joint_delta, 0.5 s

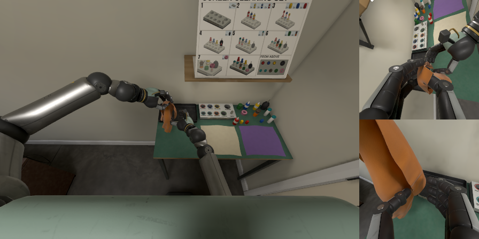R joints -7 -8 -15 103 -10 -34 82, 593 17 165, 81 42 -41, 46 -89 0, 34, tips 0 -26 145, 23 25 146, 0 25 147, -23 25 147. L joints 62 50 -66 113 -49 -13 125, 583 64 306, 41 -62 -67, -85 1 -53, 0, tips 0 6 145, 23 2 145, 0 -9 149, -23 2 145. Torso joints 870. Base. Head 0 54. Camera 127 2 786, 58 0 -81, 0 -100 0

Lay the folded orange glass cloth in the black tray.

R529495508470494502503501t500500501i500499500m500499500r500500500 L500500500501500500500500t500492496i500500500m500510496r500499500 B500500500
